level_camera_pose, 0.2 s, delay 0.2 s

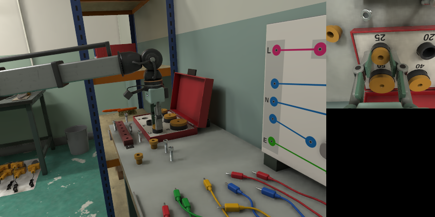R -42 260 758, 0 100 0, -33 0 94, 32. Camera 310, -2 26 97, 100 8 0
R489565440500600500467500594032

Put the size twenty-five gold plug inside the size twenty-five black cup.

R489565440500600500467500594047
